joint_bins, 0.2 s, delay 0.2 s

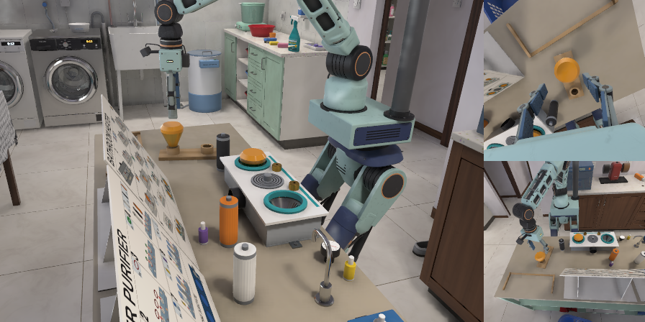R joints -19 40 -44 88 29 65 -16, 561 -106 988, 0 -1 -100, -27 -96 1, 87. Torso joints 353. Base. Camera 753 1117 1361, -29 -86 -41, -95 31 2

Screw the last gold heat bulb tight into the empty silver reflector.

129 130 129 128 129 127 127 160 128 128 128 128
